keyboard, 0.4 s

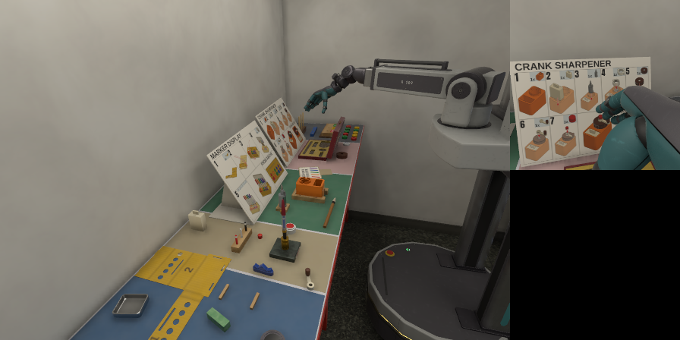R 272 359 1405, -45 82 -36, -63 -1 77, 93, tips 15 -10 122, 21 103 119, 4 105 123, -13 105 119, -28 102 98. Base. Camera 1413, -4 43 90, 100 9 0

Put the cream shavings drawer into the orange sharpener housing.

B 6 116 -0.1
